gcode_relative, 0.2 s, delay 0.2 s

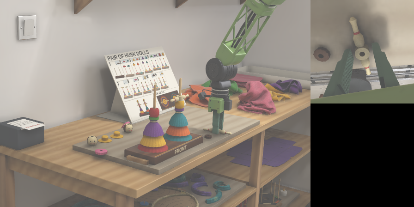R 973 -199 824, 0 0 -100, 16 -99 0, 35. Camera 95 1469 1389, 56 -80 -24, -81 -58 3

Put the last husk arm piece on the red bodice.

G91 G1 X0.1 Y0.0 Z-0.4 A0.0 B0.0 C0.0 S15.3
